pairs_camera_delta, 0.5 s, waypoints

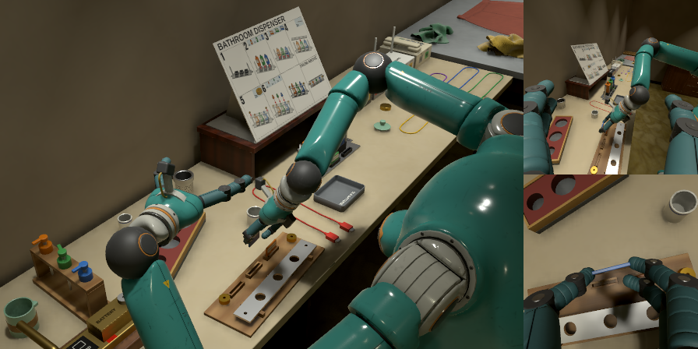R -12 140 1384, -42 57 71, 67 -32 67, 35, tips 0 -27 145, 12 28 147, -12 22 146. L -98 2 1005, 34 -45 83, 94 14 -31, 126, tips 0 75 145, 12 -74 147, -12 -74 147. Base. Camera 969, 0 -84 -54

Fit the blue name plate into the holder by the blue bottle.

R: position x=+50 y=-121 z=+78 rotation rx=-0.1 ry=-0.2 rz=-0.2 grip=-14 thumb thumb_x=+0 thumb_y=+5 thumb_z=-1 index index_x=+0 index_y=-8 index_z=-1 middle middle_x=+0 middle_y=+0 middle_z=+0 | L: position x=+0 y=+0 z=+0 | base forward=+1 left=+0 turn_left=+0.0
